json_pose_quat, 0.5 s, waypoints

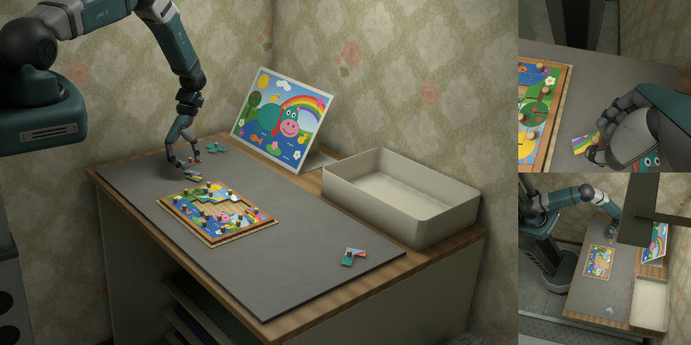R 491 204 68, 27 -42 -87, -88 26 -40, 27, tips 16 26 124, 21 68 125, 4 68 125. Camera -152 -1271 850, 46 77 -45, 86 -50 2
{"arm": {"position": [0.491, 0.204, 0.068], "rotation": [0.010, 0.549, -0.794, 0.259], "gripper": 0.027, "thumb": [0.016, 0.026, 0.124], "index": [0.021, 0.068, 0.125], "middle": [0.004, 0.068, 0.125]}}

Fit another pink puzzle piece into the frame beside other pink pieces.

{"arm": {"rotation": [-0.107, 0.160, -0.936, 0.296], "gripper": 0.026, "middle": [0.004, 0.067, 0.125]}}
